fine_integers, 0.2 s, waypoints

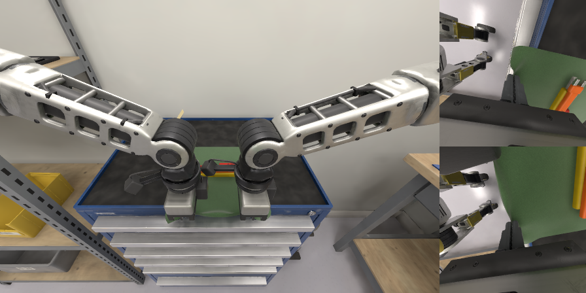R 319 -61 37, 0 0 -100, 100 -1 0, 2. L 319 69 37, 0 0 -100, 100 0 0, 2. Base. Head 0 40. Camera 125 0 402, 77 0 -64, 0 -100 0
31892,-6093,3738,22264,22092,27,188,31902,6857,3710,22227,22151,3,198,0,0,0,2,6994

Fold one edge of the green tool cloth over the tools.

33892,-6093,8738,22280,22111,-122,84,34902,6858,8710,22195,22296,9,177,-25,0,5,-4,6993
